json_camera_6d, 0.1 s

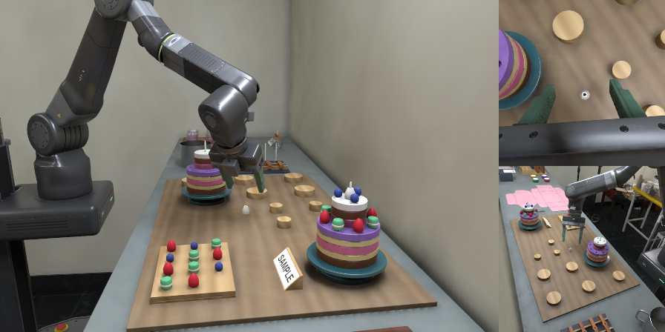R -10 45 920, 20 69 69, 93 10 -36, 71. Base. Camera 357, 0 -97 -25
{"arm": {"position": [-0.010, 0.045, 0.920], "rotation": [0.320, -0.713, 0.623, 0.926, 0.098, -0.364], "gripper": 0.071}, "base": [0.000, 0.000, 0.000]}

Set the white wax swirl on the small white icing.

{"arm": {"position": [-0.008, 0.063, 0.924], "rotation": [0.320, -0.713, 0.624, 0.925, 0.093, -0.368], "gripper": 0.071}, "base": [0.000, 0.000, 0.000]}
